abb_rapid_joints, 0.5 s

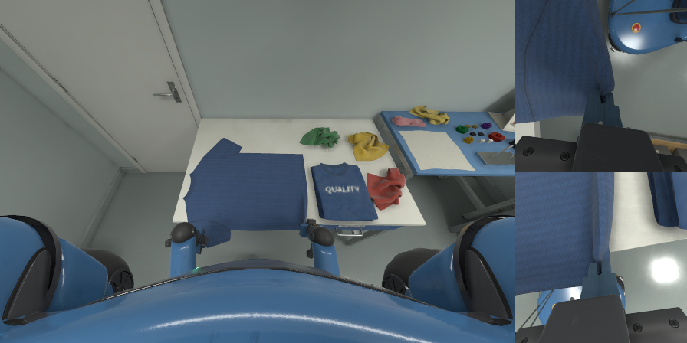R joints 4 -33 119 1 -61 -3, 325 -229 847, 43 -1 -90, -2 -100 0, 4. L joints 11 -32 125 0 -92 -102, 239 247 863, 2 0 -100, -100 1 -2, 4. Torso joints 769. Base. Head 0 57. Camera 100 0 1681, 54 0 -84, 0 -100 0
T_ROB_R: MoveAbsJ [4.1,-32.8,118.8,1.4,-60.7,-3.3], vmax, fine, tool0;
T_ROB_R: g_MoveTo 3.6;
T_ROB_L: MoveAbsJ [11.3,-31.9,125.1,0.1,-92.3,-101.7], vmax, fine, tool0;
T_ROB_L: g_MoveTo 4.2;
Set_torso [768.7];
Set_base [0.0,0.0,0.0];
Set_head [0.0,57.3];

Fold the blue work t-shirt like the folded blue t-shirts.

T_ROB_R: MoveAbsJ [3.3,-25.8,122.4,0.4,-78.6,-2.3], vmax, fine, tool0;
T_ROB_R: g_MoveTo 4.2;
T_ROB_L: MoveAbsJ [9.6,-28.0,133.0,0.7,-100.4,-100.2], vmax, fine, tool0;
T_ROB_L: g_MoveTo 4.4;
Set_base [0.1,0.0,0.0];
Set_head [0.1,57.3];
